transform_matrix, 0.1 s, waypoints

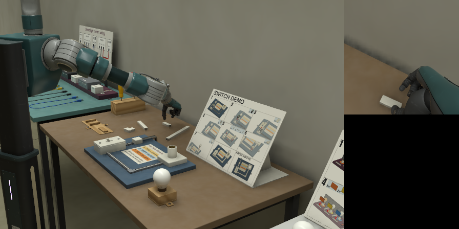R 665 -262 35, 15 30 -94, 90 -44 0, 20, tips 15 22 124, 15 71 126, 6 44 75, -10 40 66, -21 39 60. Base. Camera -1096 -1207 688, 84 44 -31, 46 -89 -1
matrix: 0.415 0.898 0.148 0.665 0.846 -0.440 0.301 -0.262 0.336 0.001 -0.942 0.035; gripper: 0.020; thumb: 0.015 0.022 0.124; index: 0.015 0.071 0.126; middle: 0.006 0.044 0.075; ring: -0.010 0.040 0.066; little: -0.021 0.039 0.060
base: 0.000 0.000 0.000

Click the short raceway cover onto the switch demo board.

matrix: 0.411 0.900 0.148 0.665 0.843 -0.437 0.313 -0.262 0.346 -0.004 -0.938 0.036; gripper: 0.022; ring: -0.010 0.040 0.067
